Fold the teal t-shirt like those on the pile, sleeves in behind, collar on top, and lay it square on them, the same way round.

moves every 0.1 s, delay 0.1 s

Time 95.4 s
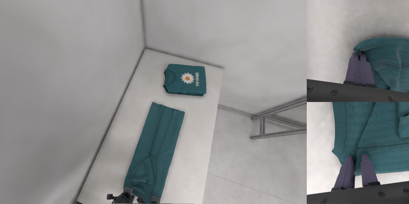C569 R499749178500600500531500595018e548628148 L460748189500600500532500595002e403630161 E500569

R502495500e506500498
R505493500 Le502499497
R509492501
R511493500
R513497500
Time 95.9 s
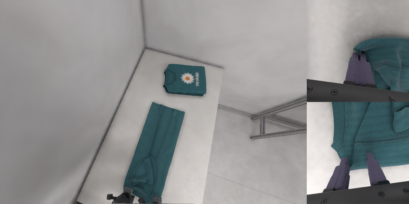C569 R503745178500600500531500595036e553627146 L460748188500600500532500595002e404630160 E500569

R512500500
R510502501
R505502501
hold
hold
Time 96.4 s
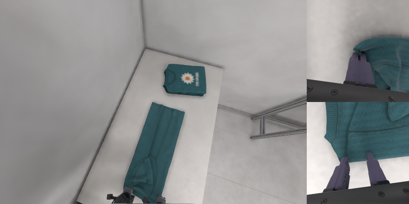C569 R507745178500600500532500595036e555626145 L460748189500600500532500595002e404630160 E500569

hold
R499503502500500500507
R499506503
R498508504
R498509502
R499509500
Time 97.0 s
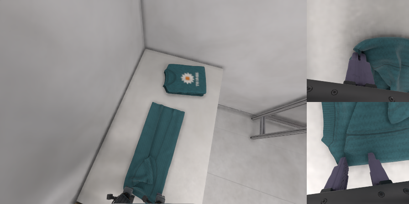C569 R506749179500600500531500595043e554628147 L460748189500600500532500595002e404630160 E500569

R500508500
R501505501
R500503501
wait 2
R501503500500500500494
R501503501
hold
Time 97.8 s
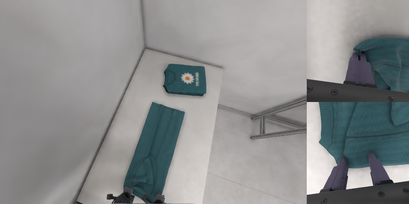C569 R506751179500600500532500595043e553629148 L460748189500600500532500595002e404630160 E500569

hold
hold
hold
R501503500500500500496
R501503501
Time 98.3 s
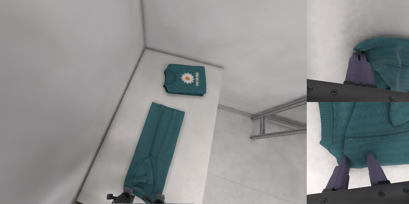C569 R506751179500600500532500595034e553629148 L460748189500600500532500595002e404630160 E500569

R501503501500500500494
hold
R501503501500500500495
hold
R501503501500500500495
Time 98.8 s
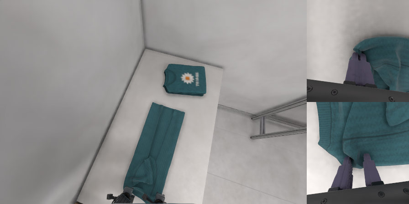C569 R506751180500600500532500595025e553629148 L460748189500600500532500595002e404630160 E500569

hold
R501503500499500500495
R501503501
R501503500500500500494
R501503501
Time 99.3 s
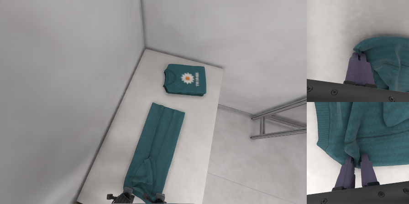C569 R506751181500600500532499595013e553629148 L460748189500600500532500595002e404630160 E500569

R501503500499500500496
hold
R501503500500500500496
hold
R501503500
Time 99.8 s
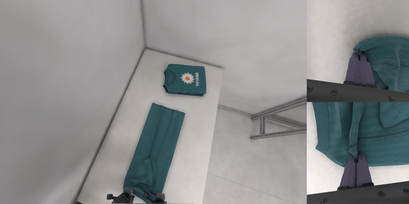C569 R506751181500600501532499595006e553629148 L460748189500600500532500595002e404630160 E500569

R502503501
hold
R501503501500500500490
hold
hold
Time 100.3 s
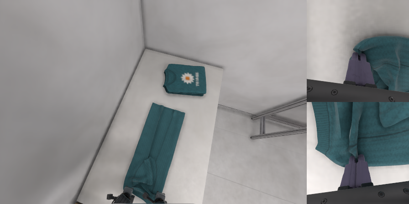C569 R507751181500600500532500595004e553629148 L460748188500600500532500595002e404630160 E500569

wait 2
R501501501 L500496503
R502499502e504502502 L501492505
R502498502 L501489507
R502496502 L502487508
R501493503 L501485509
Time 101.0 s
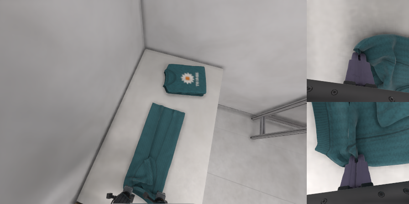C569 R507750182500600500532500595004e554630148 L460745191500600500532500595002e403629160 E500569

R501492505 L502484511
R502491506 L503484513
R503489508 L504483515
R504488511 L504482516
R505487513 L504481518
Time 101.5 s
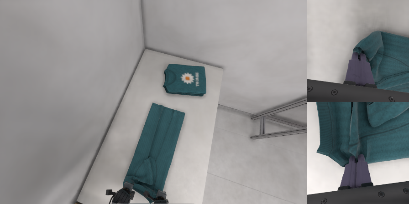C569 R508744186500600500532500595004e556628147 L462734199500600500532500595002e399629162 E500569

R506485515 L505481520
R506484517 L505481520
R506483518e507502502 L506481520
R506483518 L506481521
R507483518 L506481521
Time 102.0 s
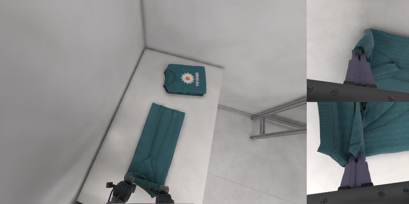C569 R511736195500600500532500595004e559628146 L465725208500600500532500595002e398630165 E500569

R506483518 L506481520
R506483518 L506482519
R506484518 L506483519
R506485517 L506484518
R506485516 L505484517
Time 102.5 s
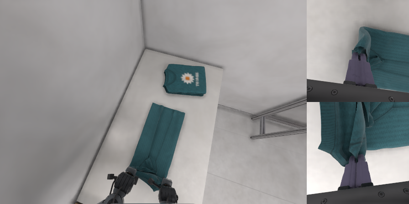C569 R515726204500600501532500595004e561629147 L468714219500600500532500595002e397635176 E500569

R506486515e504508508 L505485516
R506487514 L505487515
R505489513 L505488514
R504490511 L504489512
R503491510 L503491509
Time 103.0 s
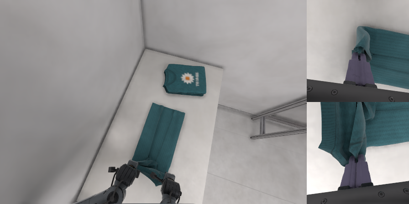C569 R518719212500600500532500595004e563632151 L471707228500600500532500595002e395638188 E500569

R503493508 L503493508
R502496504 L501496505
hold
hold
hold
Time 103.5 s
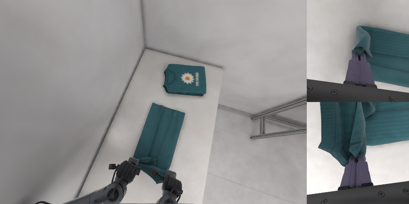C569 R519716215500600500532500595004e562634153 L472704230500600500532500595002e395639192 E500569

hold
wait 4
R499500500
R497500500 L497500500 B500497500
R494500501 L493500501 B500493500
R492500501 L491500501 B499490500
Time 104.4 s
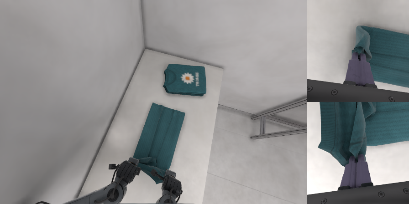C569 R518716215500600500532500595004e561634154 L471704230500600500532500595002e396639190 E500569

R490500501 L490500501 B499489500
R488500500 L487500501500500500500 B499488500
R488500502e492504507 L488500502 B499488500
R490500501 L490501501 B499489500
R492500500 L491501502 B499492500
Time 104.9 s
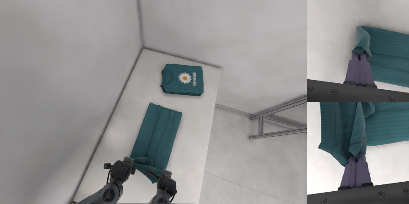C569 R512716216500600501532499595004e557636156 L466704231500600500532500595002e396637182 E500569

R494500500 L494500501 B499495500
L497500500
hold
hold
hold
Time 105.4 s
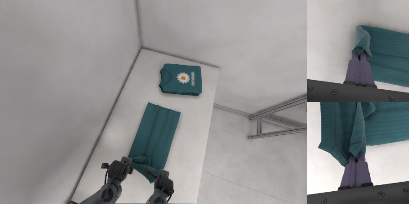C569 R510716216500600500532500595004e555636156 L463704231500600500532500595002e396636178 E500569

hold
R500500500
B503499500
B510496500
B522492500
B533488500
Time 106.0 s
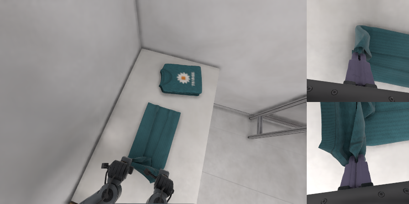C569 R510716215500600500532500595004e555636157 L463704231500600500532500595002e396636179 E500569

B543485499
B550482499
B556480500
B559479500
B560479499
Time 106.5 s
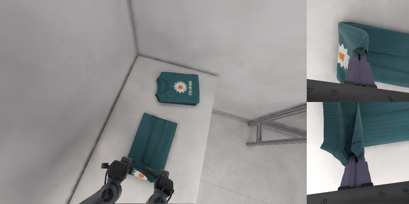C569 R510716216500600500532500595004e555636157 L463704231500600500532500595002e396636178 E500569

B558480499
B554481500
B548483500
B540485500
B531489500
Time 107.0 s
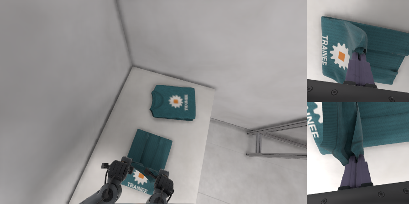C569 R510716216500600501532500595004e555636156 L463704231500600500532500595002e396636178 E500569

B520493500
B509497500
hold
hold
hold
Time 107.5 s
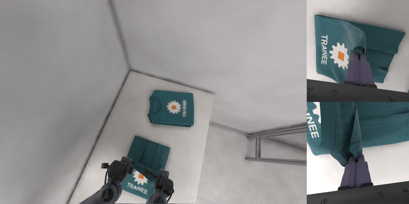C569 R510716216500600500532500595004e555636156 L463704231500600500532500595002e396636178 E500569

hold
hold
hold
hold
Re505503504
R499500500e519511516 L500500500
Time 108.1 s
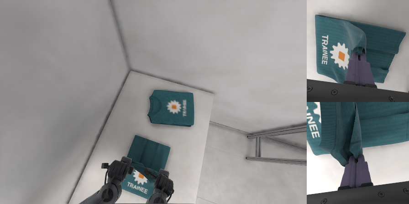C569 R510716216500600500532500595004e556637157 L463704231500600500532500595002e396636178 E500569

Re531518528
Re534519534
Re532516537
Re529513538
Re526511538
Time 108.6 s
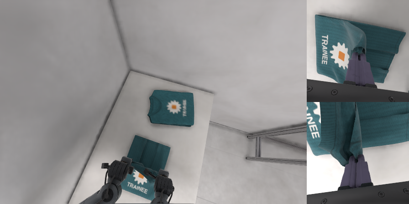C569 R510716216500600501532499595004e573645175 L463705231500600500532500595002e397636178 E500569

Re524508537
Re522505533
Re520501526
R500499500e519499519
Re517498514
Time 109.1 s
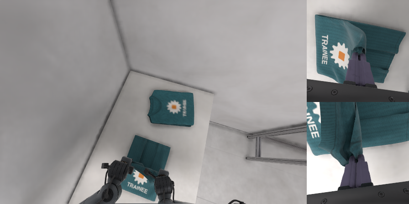C569 R510717216500600501532499595004e582648190 L463704231500600500532500595002e396636178 E500569

Re516497510
Re515496507
R499500500e511496500 L500501501
R500502502499500501500e504497488 L501503503499500500500
R500504503498500501500 L502505505498500501500
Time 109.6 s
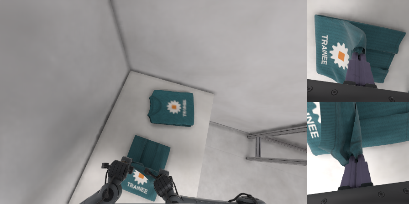C569 R510717216500600500532500595004e590646196 L463705232500600500532500595002e397636178 E500569

R501505505498500501500 L503508507498500501500
R502507508498500501500 L502509511498500501500
R504509508497500501500 L504511511496500501500
R504510509497499501500 L504512512496500502500
R504510511496499501500 L504513514496500502500
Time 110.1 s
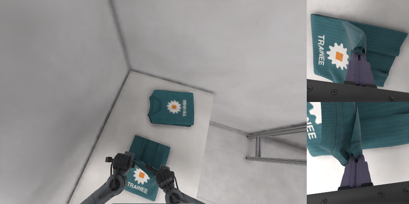C569 R511721219498600495532505595004e586645182 L465710236498600494532506595002e406640178 E500569

R504511512496500502500 L504515516496500501500
R504512511496500502500 L506516516495500501500
R505513511496500501500 L506517516495500502500
R505513513495500501500 L505517519495500503500
R505513513495500502500 L506517518494500502500
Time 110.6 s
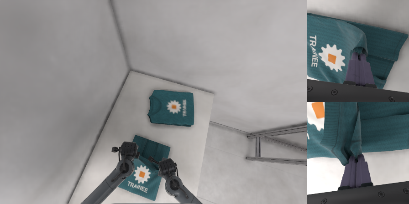C569 R514728227495599486531515594004e569643170 L468720246494598484531517593002e422648186 E500569

R505513512494500502500 L507518517494500502500
R505513512494500502500 L506519517493500502500
R504513513493500502500 L505518518492500503500
R504513512493500502500 L506518517492500503500
R504512511494500502500 L506517516492500503500
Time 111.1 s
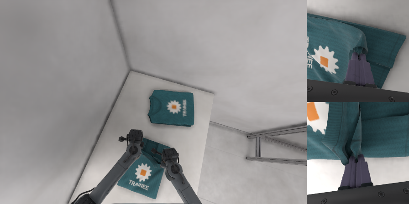C569 R516735232491596475530527591004e556645171 L471729255490595471530531590002e433651196 E500569

R504512510494500502500 L506516515492500503500
R504511510494500502500 L505516515493500502500
R504510510494500501500 L504515514493500502500
R504510508494500501500 L504513511494500502500
R503508508495500502500 L504512511495500502500
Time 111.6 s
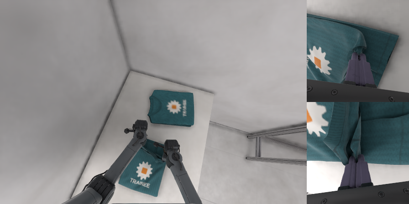C569 R518741238488592463529538588004e547647181 L474738263486589457528545585002e446651212 E500569

R502507506496500501500 L503511510495500502500
R502506505497500501500 L503509508496500501500
R502505504497500501500 L503507507497500501500
R501503503 L502505504498500501500
R501501502
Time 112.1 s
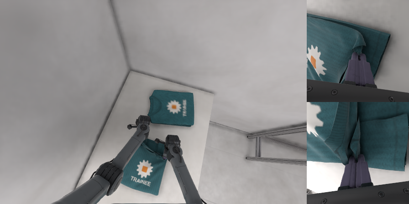C569 R519745241486589457528545585004e544648188 L476743267483585450527553581002e454648225 E500569

hold
hold
hold
hold
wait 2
Le496501499
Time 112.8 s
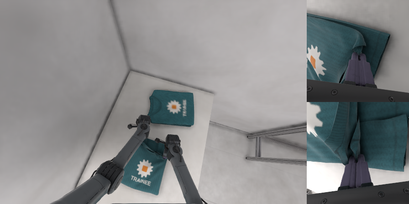C569 R519745241486589457528545585004e544649189 L476743267483585450527553581002e455648227 E500569

L500500501e494502498
Le494502499
R500501502 L500500502
R500502503 L500501505
R500502505 L501503508501500500500
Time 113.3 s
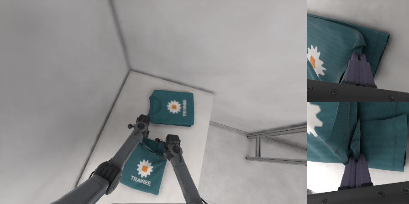C569 R519745241486589457528545585004e543649190 L476744268483585450527553581002e453648227 E500569

R501502506 L501503511
R501502506501500500500 L501503511502500499500
R500503507 L502503511
R500503506 L501504508
R501501505 L500502508501501500500
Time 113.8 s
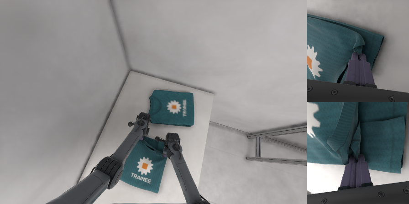C569 R519746245486590458528544585004e543649193 L477745273484586452527551582003e455646233 E500569

hold
R500501499
hold
L500500501
hold
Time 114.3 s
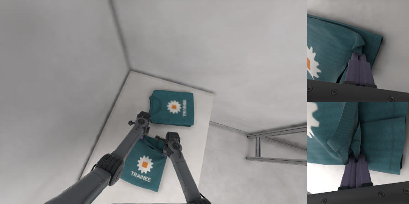C569 R520747245486590458528544585004e543649194 L477746274484586452528550582003e455645234 E500569

hold
R499497498501499499500 L498496497502500500500
R499493495503499499500 L497491494503500499500
R498490492504500499500 L496488489504500499500
R498487492504500498500 L496485488504500499500
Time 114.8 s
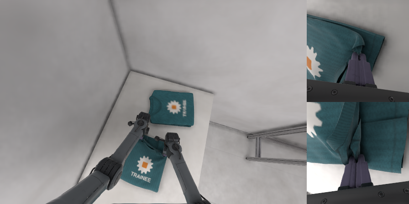C569 R519744244487591461528541587004e544649189 L476743273485588455528547584002e451649225 E500569

R498484491505500498500 L495481487505500499500
R496482489505500498500 L495478485506500498500
R496480487506500498500 L494475482507500498500
R496478488507500498500 L494473482507500498500
R496476487507500498500 L494471481508500497500
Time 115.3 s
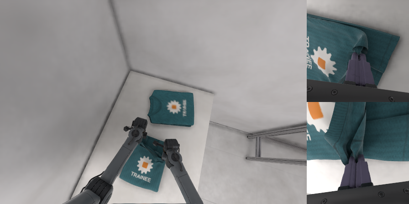C569 R517734239490595471530530590004e553646176 L473731265488593466529536589002e440652205 E500569

R496475486507500497500 L493470480508500497500
R495476485507500497500 L493469478508500497500
R495476485507500498500 L493469478508500498500
R495476486507500498500 L494470480508500498500e475491469
R496476489506500498500 L495470485508500497500e478491474
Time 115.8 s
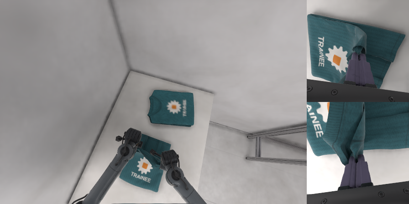C569 R514721231495599485531516594004e575644174 L470714253493598481531520593002e425648185 E500569

R498477494505500498500e538499523 L497471492507500497500e480492483
R499478497504500499500e531499525 L498472497506500498500e483494492
R500480499503500499500e523499524 L500475500504500499500e488496497
R499481499502500499500e517499521 L500478501503500499500
R500484501e513499518 L500482501502500499500
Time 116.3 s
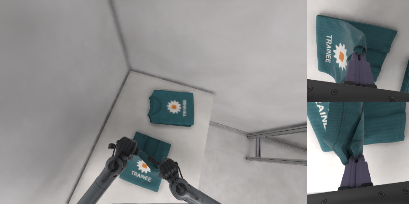C569 R514708228498600494532507595004e591644187 L469699250498600493532508595002e417645181 E500569

R500488501501500500500e508500513 L500486500502500500500
R500494500e505500507 L500493500
Re502500503 L499498501
hold
R500500500 L500500500
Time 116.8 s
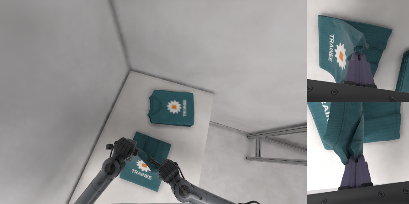C569 R514704228498600495532506595004e593644190 L469694250498600495532505595002e416645181 E500569

hold
hold
hold
R500500499
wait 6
Le507500494
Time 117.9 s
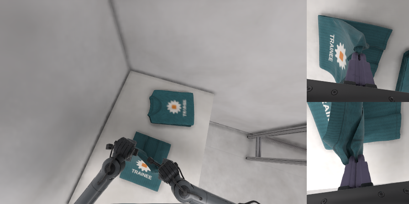C569 R514704227498600495532506595004e593644190 L469694250498600495532505595002e416645181 E500569

Le512499491
hold
Re500499496
Re500499494
R500499501e499499493 L500500501
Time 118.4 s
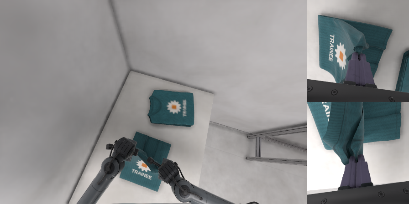C569 R514704228498600495532506595004e593644189 L469694250498600495532505595002e419645179 E500569

R501499504e497500492 L501500504
R502499507499500500500 L502499508499500500500
R503499508 L504499511498500500500
R503500509498500500500 L504500511498500501500
R503503509498500501500 L504503511498500501500
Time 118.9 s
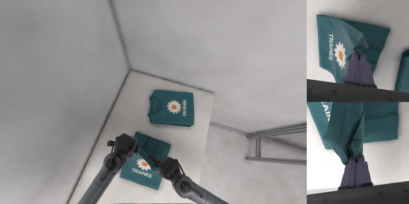C569 R514704231498600493532507595004e591644185 L470694254498600493532507595002e422647181 E500569

R502505508497500501500 L503506512498500501500
R504509508497500500500 L504510512497500501500
R504512509497500501500 L504513513497500501500
R503516509496500501500 L504518513496500502500
R502520507496500501500 L504523512496500502500
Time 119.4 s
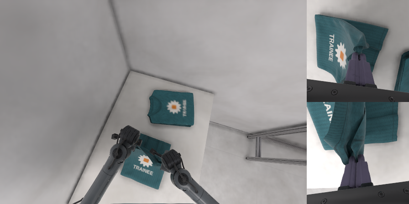C569 R516708235495599487531514594004e580645177 L472699261496599487531514594002e429650188 E500569

R502523508496500501500 L504526514497500501500
R503525507496500501500 L504528513496500501500
R503526508496500502500 L504529512496500502500
R503525508495500502500 L504529513496500502500
R502523508495500501500 L504527513496500501500
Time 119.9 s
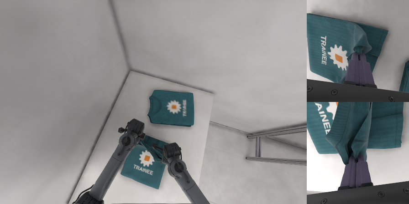C569 R518722239492597478531523592004e564646174 L475715267493597479531523592002e436652198 E500569

R503521509495499501500 L504525513496500501500
R504520509495499502500 L504524512495500502500
R503519508495500502500 L503523512495500502500
R503518508495500501500 L504523511496500501500
R503517508495500501500 L504522510496500501500
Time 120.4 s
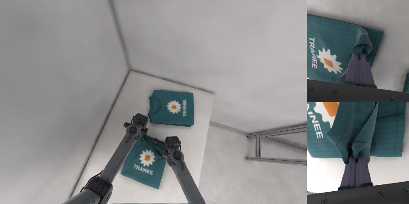C569 R519733244489594469530533590004e551648181 L477729274490595469530532590002e444652211 E500569

R503516507495500501500 L503521510496500502500
R502514506496500502500 L503519509496500502500
R502513506496500502500 L502517507496500501500
R502513505496500501500 L502516507497500501500
R501511505497500500500 L501515507498500501500
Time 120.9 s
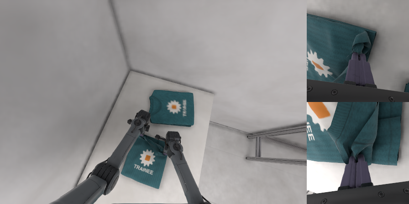C569 R520742248486591460528542586004e544649193 L478741279487591461529541587002e451648228 E500569

R502509504498500500500 L502512505498500501500
R502508503498500501500 L501510503498500501500
R501506502498500501500 L501507503
L501504502
hold
